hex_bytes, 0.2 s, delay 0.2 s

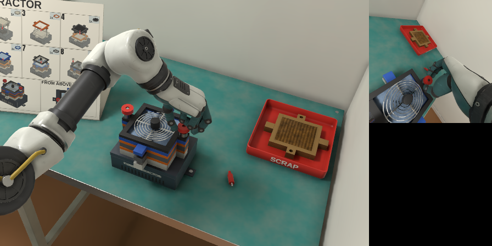R 33 587 613, 0 100 0, 100 0 4, 27, tips 15 25 124, 23 67 125, 6 68 125, -10 42 56, -22 42 51. Base. Camera 733, 4 69 73, 100 -6 0

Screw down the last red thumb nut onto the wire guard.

8017F68017FD7FF3C0A5980D80180980080080080080080080080080080B800825800800800
